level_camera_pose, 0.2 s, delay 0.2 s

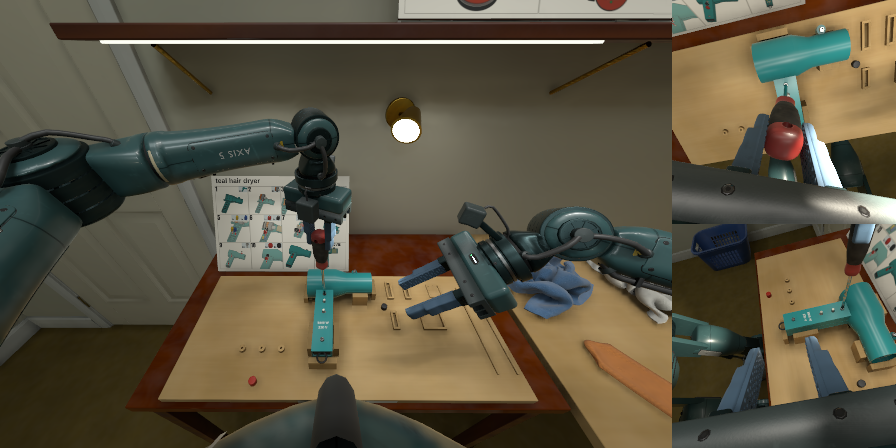R 120 310 210, -77 64 1, 1 0 100, 42. L -32 305 338, 0 100 0, 90 0 -43, 31. Base. Head 0 38. Camera 1289, 0 61 79, 100 0 0
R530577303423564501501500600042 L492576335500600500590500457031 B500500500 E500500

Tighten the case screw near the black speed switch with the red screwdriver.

R530578303 L492575335499600500579501438000
